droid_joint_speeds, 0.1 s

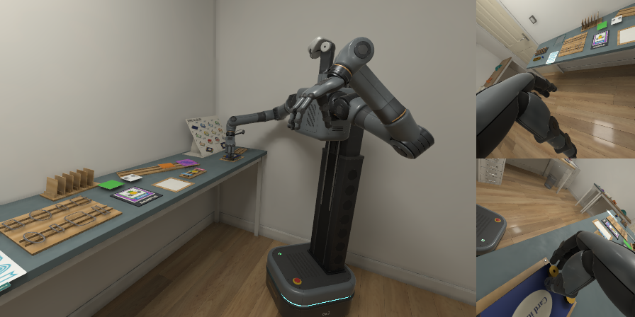R joints -14 72 2 98 108 -70 -78, 406 -455 837, 0 0 -100, 32 95 0, 25, tips 17 26 123, 25 68 124, 6 67 125, -13 41 66. L joints -17 65 56 131 82 -98 17, 386 467 1175, 0 0 -100, -100 0 0, 96, tips 17 13 122, 29 -106 123, 6 -107 125, -18 -107 121. Torso joints 674. Base. Camera 764 1084 1257, -25 -93 -27, -97 25 3

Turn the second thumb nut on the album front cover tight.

[0.00, -0.01, 0.01, -0.03, 0.00, -0.02, -0.03, 0.73, 0.000, 0.000, 0.000, 0.000, 0.000, 0.000, 0.000, 0.000, 0.000, 0.000, 0.000, 0.000, 0.00, 0.01, -0.01, 0.00, 0.00, 0.00, 0.01, 0.00, 0.000, 0.000, 0.000, 0.000, 0.000, 0.000, 0.000, 0.000, 0.000, 0.000, 0.000, 0.000, 0.000, 0.000, 0.000, 0.00]
